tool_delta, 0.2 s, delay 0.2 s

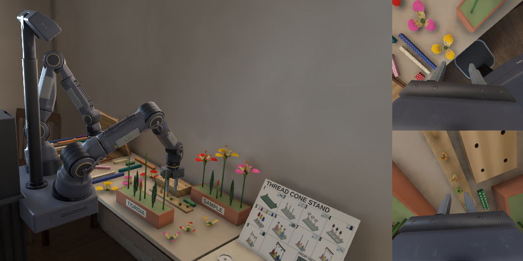R -58 852 1672, 0 100 0, 92 0 40, 32. L -428 732 1688, 15 99 -1, -4 -1 -100, 56. Base. Camera 925, 2 30 95, 100 -8 0

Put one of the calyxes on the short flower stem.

R500501502500500500500 L464470505499494511500 B500500500
